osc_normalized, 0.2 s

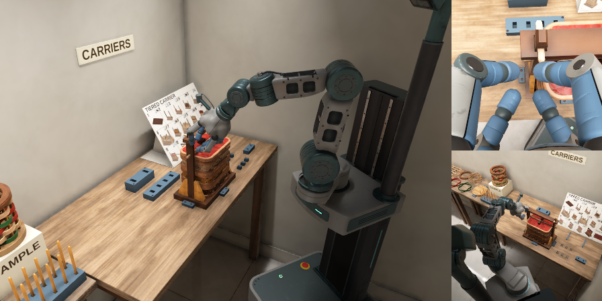R 490 -204 1085, 32 -50 -81, -91 9 -41, 28, tips 0 -24 158, 23 0 157, 0 24 157, -23 0 157. Base. Camera 899 775 1646, -41 -77 -49, -89 45 2

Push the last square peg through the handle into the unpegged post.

[-0.025, 0.033, 0.003, 0.000, 0.000, 0.000, 0.33, 0.000, -0.110, 0.000, 0.110, 0.000, 0.002, 0.000, 0.109, 0.000, -0.113, 0.000, 0.001, 0.000, 0.000, 0.000]
